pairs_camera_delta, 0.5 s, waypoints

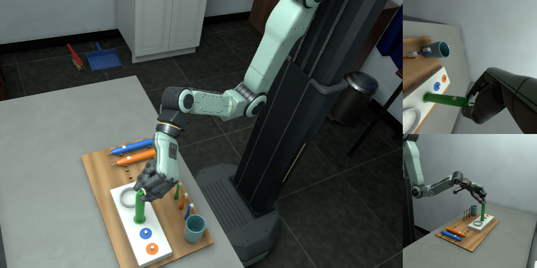R -157 154 920, -71 67 21, 47 68 -56, 8, tips 20 37 148, 22 74 150, 8 54 76, -14 52 67. Camera 1836, 15 -66 -74

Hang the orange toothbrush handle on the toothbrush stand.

position x=+9 y=-8 z=+6 rotation rx=+0.2 ry=+0.2 rz=-0.1 grip=+6 thumb thumb_x=+0 thumb_y=-3 thumb_z=+0 index index_x=-1 index_y=+5 index_z=+0 middle middle_x=+0 middle_y=+0 middle_z=+6 ring ring_x=+0 ring_y=-3 ring_z=+9
